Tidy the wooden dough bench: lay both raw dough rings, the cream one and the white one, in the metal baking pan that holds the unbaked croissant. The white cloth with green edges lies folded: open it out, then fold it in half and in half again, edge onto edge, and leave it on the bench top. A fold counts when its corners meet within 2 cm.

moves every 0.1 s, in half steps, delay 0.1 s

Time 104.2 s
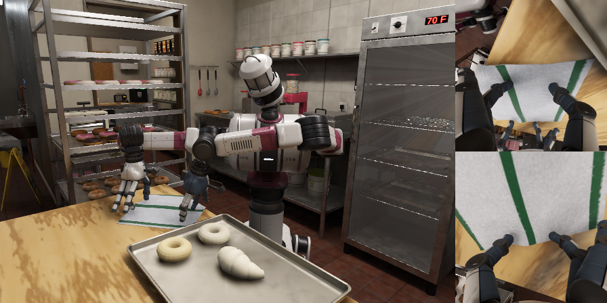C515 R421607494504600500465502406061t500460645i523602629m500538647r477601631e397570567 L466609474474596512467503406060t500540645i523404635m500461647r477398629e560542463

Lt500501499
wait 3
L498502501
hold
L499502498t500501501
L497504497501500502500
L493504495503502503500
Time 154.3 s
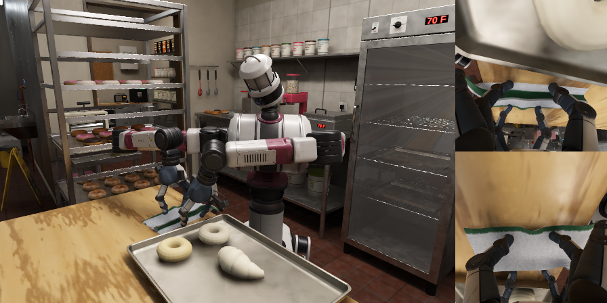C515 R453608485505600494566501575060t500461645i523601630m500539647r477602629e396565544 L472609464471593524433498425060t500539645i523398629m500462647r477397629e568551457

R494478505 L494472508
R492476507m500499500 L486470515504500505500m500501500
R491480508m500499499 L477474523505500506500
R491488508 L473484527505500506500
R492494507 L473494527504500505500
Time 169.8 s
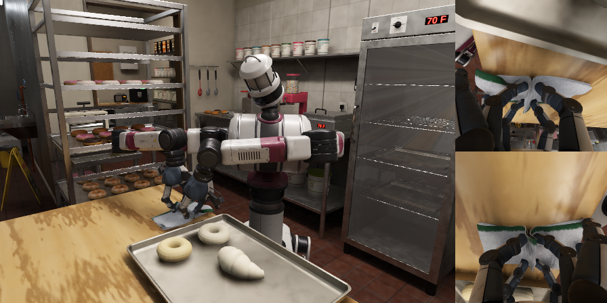C515 R456609484503600492566504575002t500487642i523587641m500507643r477587640e396564541 L468609471470593524433497426006t500514644i523402633m500491644r477402633e565551458

Ri500494503r500493503 Lt500479490i500507505m500527485r500506505
Ri500494503r500496502 Li500507505r500507505
Rr500496502 Li500506504r500505503
Ri500496502 Li500506504m500527484
Ri500496502
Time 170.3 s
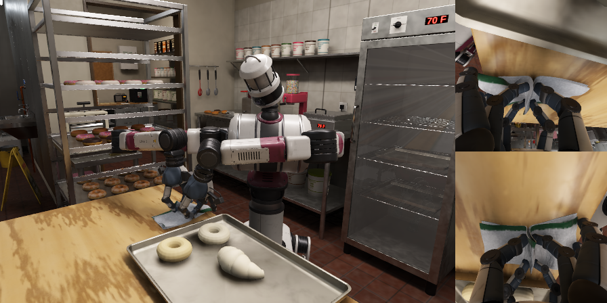C515 R456609484503600492566504575001t500488642i523582643m500507643r477580644e396564541 L468609471470593524433497426003t500512643i523411640m500492644r477413641e565551458

Rr500498501 Lr500497498
Rr500498501
hold
R498502501 L503506500
R500498503 L504500502
R501486504503500500500 L504490502502500496500
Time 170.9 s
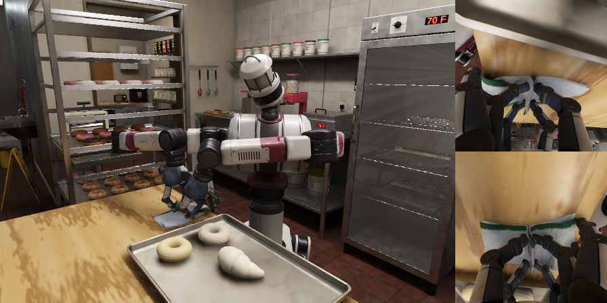C515 R456609484503600492566503575001t500488642i523580644m500507643r477579645e396564541 L469609471471593524433498426003t500512643i523414642m500492644r477414642e565551458

R504472505 L505474503
R508462506503502497500 L508462506503500497500t500480490
R512456511503502497500 L514456509
R518454514 L519454513
R524454519503500500500 L526454517502500499500
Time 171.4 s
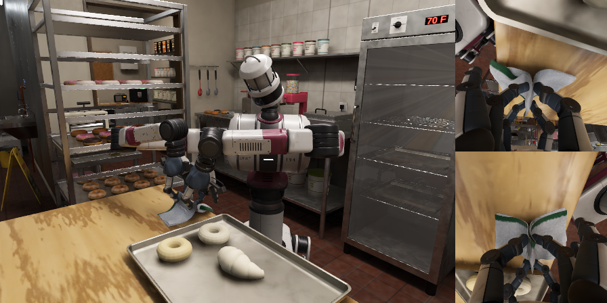C515 R458600486505600494567501574001t500488642i523578645m500507643r477578645e396562539 L471600473473593525433500426003t500512643i523415642m500491644r477414642e566547458

R533454522 L533454522
R538454525502500499500 L538454525
R541454528 L539452527
R542454530 L539454529
R539456527e514474461 L538456528
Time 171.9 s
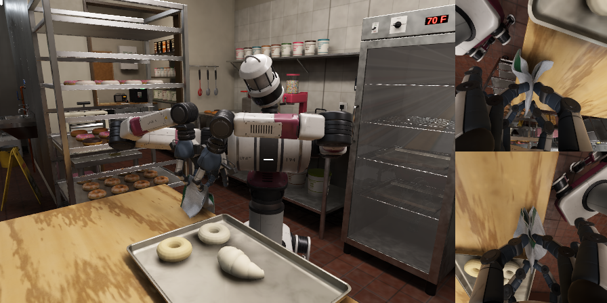C515 R467587493505600495567501574001t500488642i523578645m500507643r477578645e398556532 L480588479473593525433500426003t500512643i523415642m500491644r477414642e574538458

R535460525e517476461 L537460524
R527470519 L528468520
R519480513 L519478513
R509488508 L509488508
L504496502
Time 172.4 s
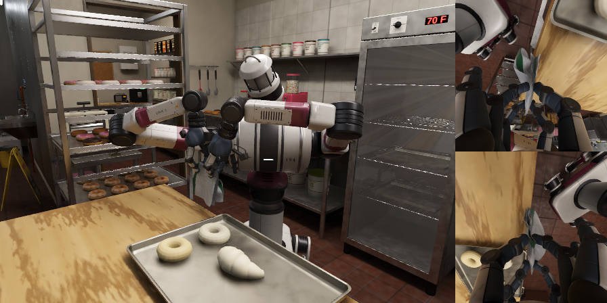C515 R475579498505600495567501574001t500488642i523578645m500507643r477578645e402550524 L488579485473593525433500426003t500512643i523415642m500491644r477414642e582532458

R502500499
hold
hold
hold
hold
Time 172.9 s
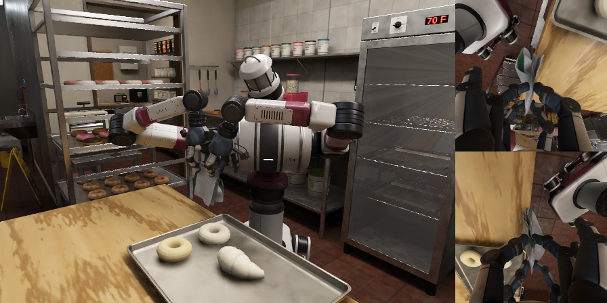C515 R475578498505600495567500574001t500488642i523578645m500507643r477578645e402549524 L488579485473593526433501426003t500512643i523415642m500491644r477414642e582532458

hold
hold
hold
hold
hold
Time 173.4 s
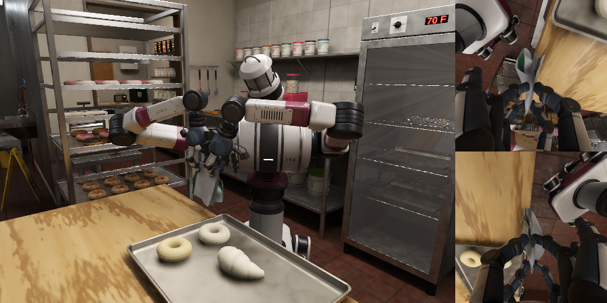C515 R475578498505600495567500574001t500488642i523578645m500507643r477578645e402550524 L488579485473593526433501426003t500512643i523415642m500491644r477414642e582532458

hold
hold
hold
hold
hold
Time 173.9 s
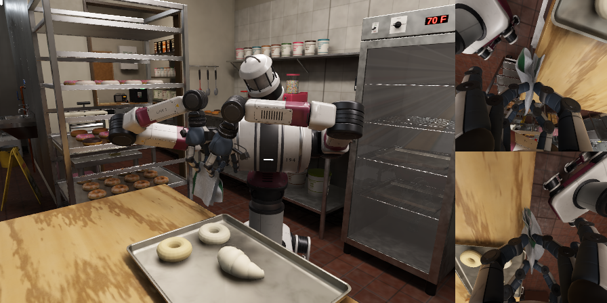C515 R475579498505600495567500574001t500488642i523578645m500507643r477578645e402550524 L488579485473593526433501426003t500512643i523415642m500491644r477414642e582532458

hold
hold
hold
hold
hold
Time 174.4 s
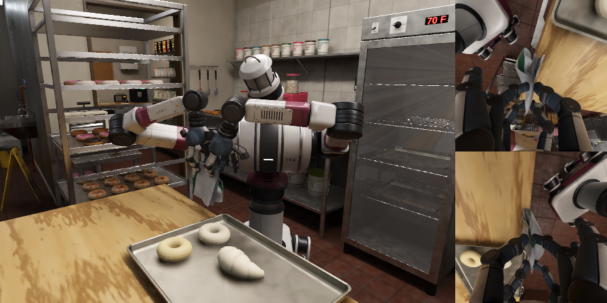C515 R475579498505600495567500574001t500488642i523578645m500507643r477578645e402550524 L488579485473593526433501426003t500512643i523415642m500491644r477414642e582532458

hold
hold
hold
hold
R497504497 L497506497
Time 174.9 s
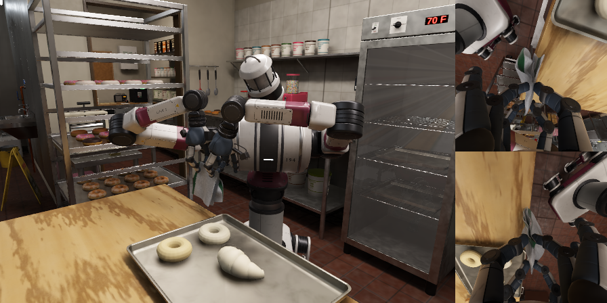C515 R475579498505600495567500574001t500488642i523578645m500507643r477578645e402550524 L488579485473593526433501426003t500512643i523415642m500491644r477413642e582532458

R495512494 L495512494
R489522488 L488522489
R484530485 L485530483
R480536480 L482536479
R480540477 L479540476498498501500
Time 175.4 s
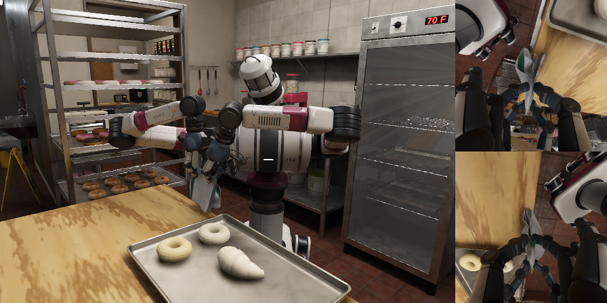C515 R472585494505600496567500574001t500488642i523578645m500507643r477578645e400554526 L485585481473593526433501426003t500512643i523415642m500491644r477413642e580536457

R478542474 L476542476
R476540473 L478540474
R475538474 L476538473
R473536473 L475536471
R472534471 L474536470501500502500
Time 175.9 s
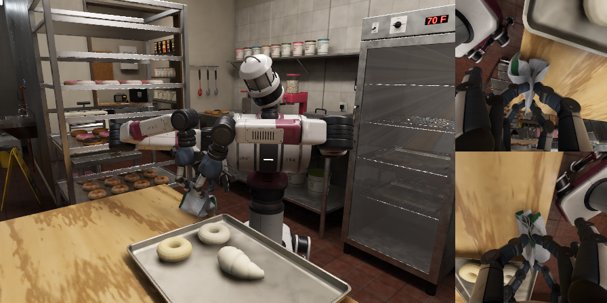C515 R466594488505600496567500574001t500488642i523578645m500507643r477578645e399558530 L479594475473593525433501425003t500512643i523415642m500491644r477413642e575541456

R472532468 L472534468
R472530468 L472530468500500503500
R474528470 L474526470500500503500
R475524471 L475524471
R478522474500500500500 L476522473501500502500
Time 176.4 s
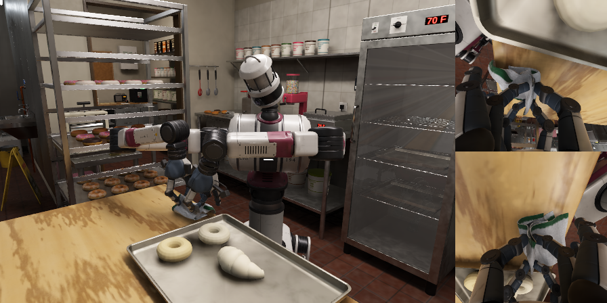C515 R458603479505600496567500574001t500488642i523578645m500507643r477578645e397562533 L471603466471592526433500426003t500512643i523415642m500491644r477413641e568549457

R480518477 L480520477
R484514482 L484516482
R487510488 L488510486500498503500
R491506492 L492506491
hold
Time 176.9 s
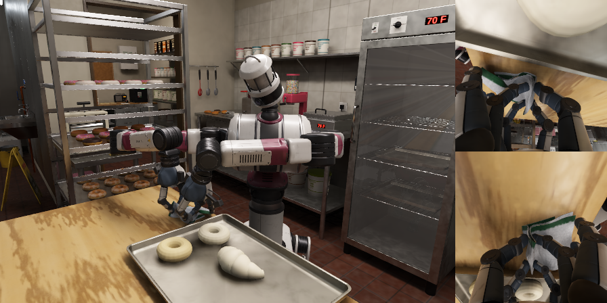C515 R454606475505600496567499574001t500488642i523578645m500507643r477578645e397563534 L467607462470591527434500425003t500512643i523415642m500491644r477413641e564553458

R499502498
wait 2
R500500500
hold
R499500498 L500500497
R497498497 L498498494501500502500
R495494494 L496496493503502503500
R494492490 L494492490504502505500
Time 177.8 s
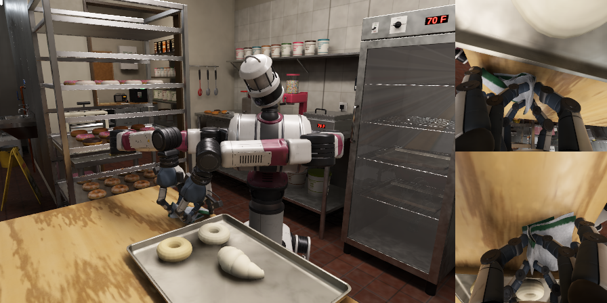C515 R454606475505600496567500574001t500488642i523578645m500507643r477578645e397563534 L467606462469591527434500425003t500512643i523415642m500491644r477413641e564553458

R491490487e500506494 L491490487505500506500
R490490485 L488490484507500508500
R488494484 L488496484507500508500
R488500484 L488502484505500506500
R490504485 L490504485504500505500
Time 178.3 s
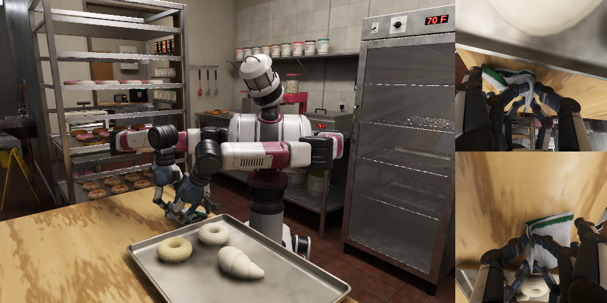C515 R452604471505600496567499574001t500488642i523578645m500507643r477578645e398564532 L465604458465588532433500426003t500512643i523415642m500491644r477413641e562556458

R491508487 L492506488503500503500
R494508490497500500500 L495508491503500503500
R495506494
R497504497
hold
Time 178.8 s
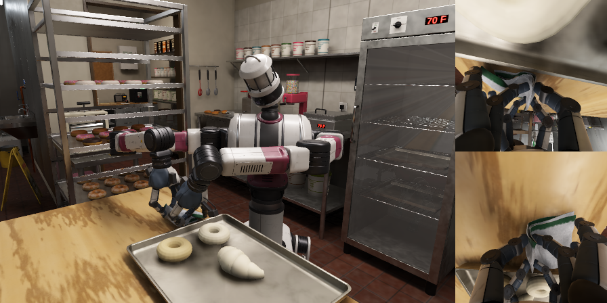C515 R450605468505600495567500574001t500488642i523578645m500507643r477578645e398564532 L463606455462586535433500426003t500512643i523415642m500491644r477413641e561559459

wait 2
Rt500516493i500502499m500476487r500502499 Lt500482491i500499499m500525486r500496497
R499502498t500507497i500512494m500489495r500511494 Lt500492497i500492495m500512495
R496500495t500496502i500518489m500505502r500518489 Lt500506501i500490493m500494502r500489492
R495500494t500492502i500520486m500512503 L499498498t500508502i500490493m500490503
R493498492t500488502i500513491m500516503r500513491 L500496497t500515501m500482503
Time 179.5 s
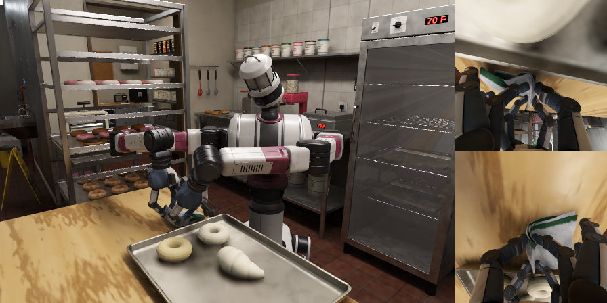C515 R449606467505600495567500574003t500487643i523588640m500508644r477587640e398564532 L463606455462586534433500426004t500513644i523408638m500491644r477412640e561558459

R493498492t500492502i500508493m500511502r500510492 L503492495t500507501i500495496m500491502
R493498492t500490501i500504497m500510501 L509484489t500511500m500489500r500496496
R492498491t500496500m500504500 L515476487t500503500i500496497m500497500r500496496
R491498489t500491500m500508500 L521468484t500509500m500492500
R491498489t500497500m500503500 L524464482t500504500i500496497m500497500
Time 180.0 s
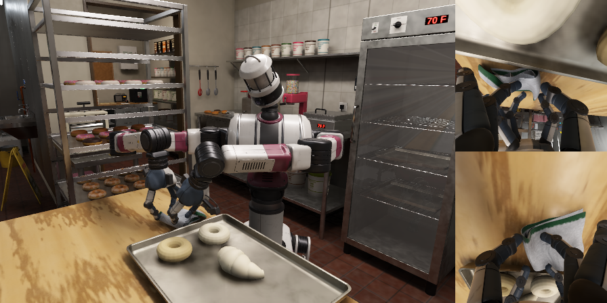C515 R447605465505600495567500574032t500475645i523603629m500524647r477602629e398564531 L465602453462586534433500426034t500526645i523403634m500475647r477403634e563556458

R489500488t500490500m500509500 L522472489499500498500t500511500i500496496m500489500
R488500486t500496500m500503500 L520482498t500510500i500496496m500490500r500496497
R487500485t500489500m500510500 L528482507497500497500
R485498483t500497500m500503500 L538476510496500495500
R484496482t500490500m500510500 L549470513495500494500r500496496
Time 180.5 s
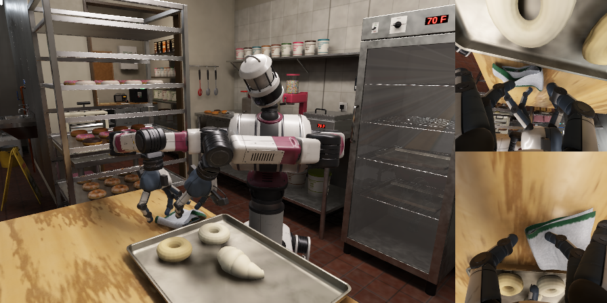C515 R444605462505600495567500574051t500465645i523603629m500534647r477603629e398564530 L472595452463587533433500425057t500538645i523401633m500463647r477401633e570551456

R483496480 L554470516495500494500
R482496479 L558472518493500492500r500496497
R481492482 L558474521495502491500r500498498
R479480492 L559478525495502491500r500496496
R482472500 L558482526495500491500r500498498
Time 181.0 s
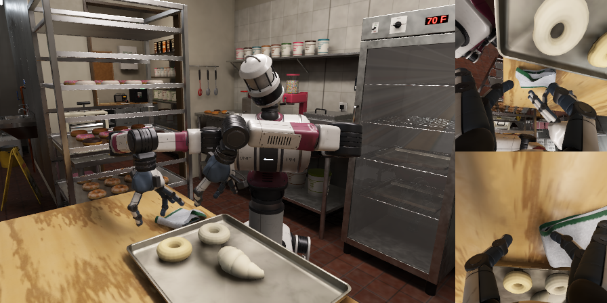C515 R440604457506600495567500574066t500458645i523602629m500541647r477603629e399564528 L485588456468591528433499425059t500539645i523401633m500462647r477399631e582544454

R488476508 L554486525493500492500
R494486511 L545488521493500492500
R494488521 L533492516
R495484531 L521494511499502496500
R499480541 L510498505
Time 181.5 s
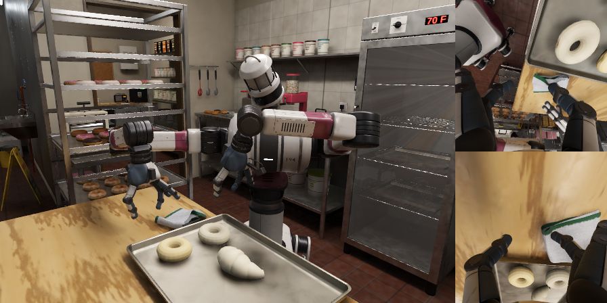C515 R436598460505600495567500574067t500457645i523602629m500542647r477603629e398562532 L499584462474594522434499425059t500539645i523401633m500462647r477397629e593537454

R503482548
R508486552502500499500
R514490552500500497500
R515496548
R517500541500500497500
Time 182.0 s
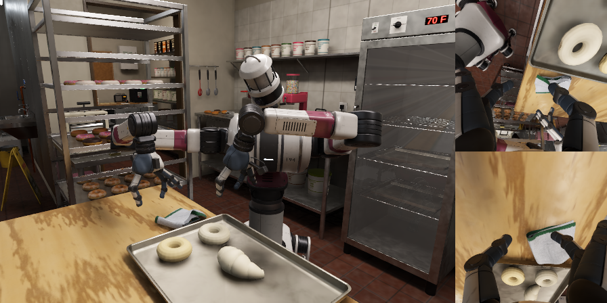C515 R438594473506600494567501574067t500457645i523602629m500542647r477603629e396561542 L499584462475594523433500426059t500539645i523401633m500462647r477397629e593537454

R514500528500500497500
R509500519
hold
hold
R500500500
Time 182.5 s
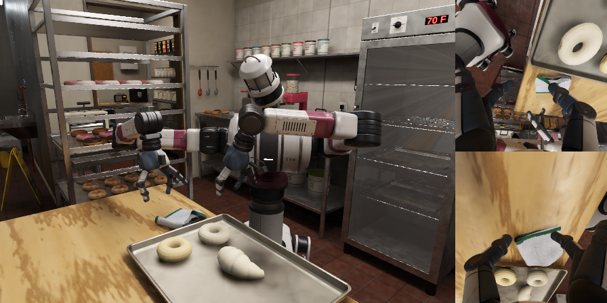C515 R441594479507600494567500574067t500457645i523602629m500542647r477603629e396561546 L499584462475594523433500426059t500539645i523401633m500462647r477397629e593537454

hold
hold
R502502485
R502506466
R504510441e505508448
R505514424 L500500500
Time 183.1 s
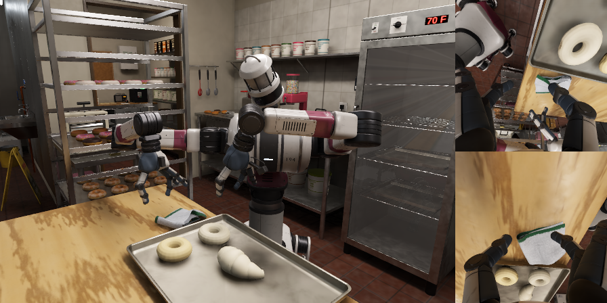C515 R441595474507600494567500574067t500457645i523602629m500542647r477603629e396561543 L499584462475594523433500426059t500539645i523401633m500462647r477397629e593537454

R507518420
R505520424
R501528443
R495532461497500500500
R493528477
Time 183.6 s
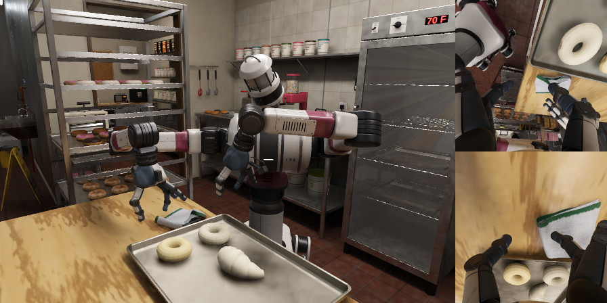C515 R442601456508600495567499574067t500457645i523602629m500542647r477603629e399563527 L499584462475594523433500426059t500539645i523401633m500462647r477397629e593537454

R490520482
R491516484
R492514485
R494512487
R495512488
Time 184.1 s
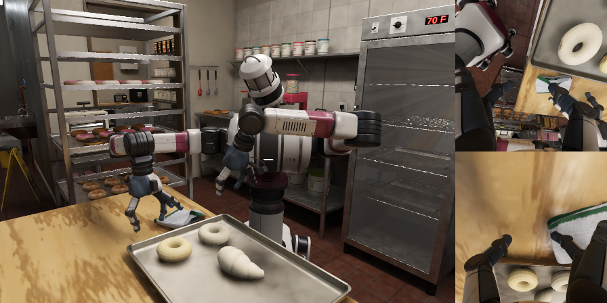C515 R440606451508599494567499574067t500457645i523602629m500542647r477603629e400564524 L499584462475594523433500426059t500539645i523401633m500462647r477397629e593537454

R496510490
R498508494
Rm500501500
hold
hold
hold
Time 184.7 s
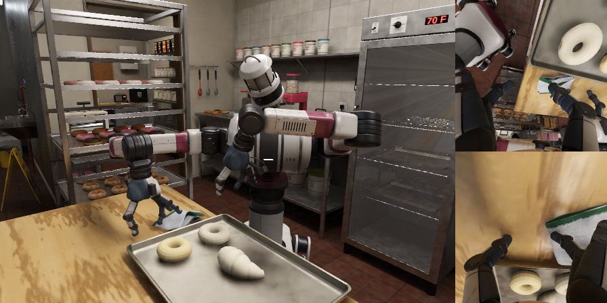C515 R439608450508599493567500574066t500457645i523602629m500541647r477603629e400565523 L499584462475594523433500426059t500539645i523401633m500462647r477397629e593537454

R500496500m500501500 L501498502t500505500m500495500
R500492500 L504496502t500513500m500487500
R500484500m500502500 L505490503t500515500m500485500
R500476500m500501500 L508486503
R498466504e502496496 L512484505
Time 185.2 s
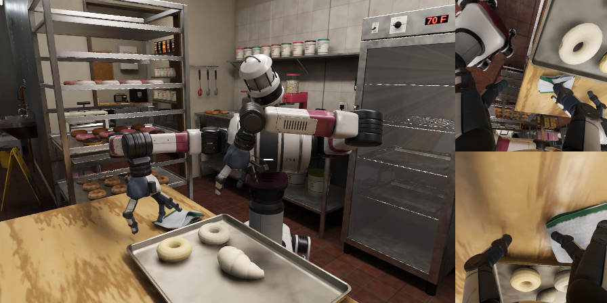C515 R439605450508599493567500574068t500457645i523602629m500542647r477603629e400564523 L500583463475594523433500426082t500550645i523401633m500450647r477397629e594537454

R499460511t500495500m500504500 L514482507
R500454524t500488500m500510500 L511480506
R499450541m500510500 L511480506
R495450561 L514480507
R495456576 L514480507
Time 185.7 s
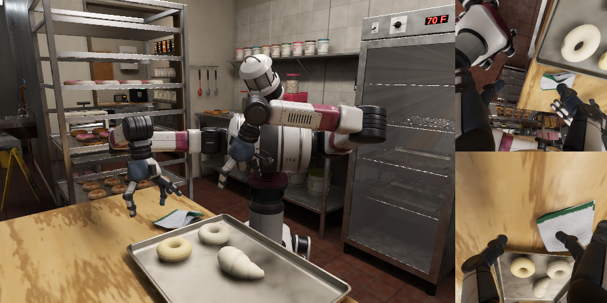C515 R439593456508599493567500574086t500448645i523602629m500551647r477603629e400561526 L504578465475594523433500426089t500554645i523401633m500447647r477397629e597534455

R494462587 L511480506
R494466593 L511480506
R496468589 L511482506
R495472579 L510486505
R496482556 L507490502
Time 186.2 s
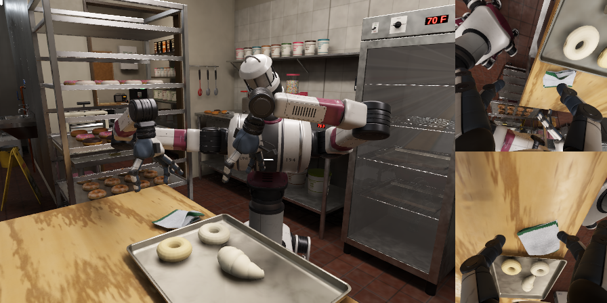C515 R437583481507599492567501574089t500446645i523602629m500553647r477603629e396560546 L507573466475594523433500426090t500554645i523401633m500447647r477397629e600532456

R498490537 L504494502
R499494517 L503498500
hold
R500500500
hold
hold
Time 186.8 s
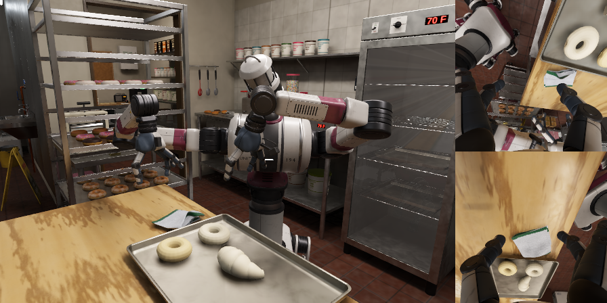C515 R437581486508599493567500574089t500446645i523602629m500553647r477603629e396560550 L508572466475594523433500426090t500554645i523401633m500447647r477397629e601531456

R513504497
R527510492
R548516485
R565522477e507498444
R580526473
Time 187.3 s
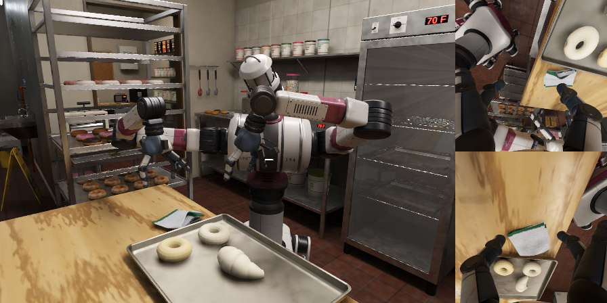C515 R446585483507600493567500574089t500445645i523602629m500553647r477603629e396559543 L508572466475594523433500426090t500554645i523401633m500447647r477397629e601531456

R586530470
R587528472
R585528473
R578532474
R564536476e524508436
